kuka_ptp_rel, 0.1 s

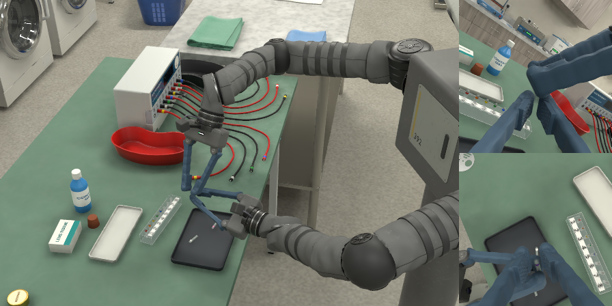R joints 77 43 -70 98 102 -86 36, 639 -147 164, 37 33 -87, 67 -74 0, 12. L joints 83 15 -120 94 -32 -53 -3, 625 -154 129, 67 -75 0, -67 -60 44, 5. Camera 819 1003 1130, -19 -78 -60, -97 24 -2

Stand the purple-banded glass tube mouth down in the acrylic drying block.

L: PTP_REL {A1 0.82, A2 -0.47, A3 -1.21, A4 -0.29, A5 -0.01, A6 -0.50, A7 -3.19}
L: GRIP(6.4)
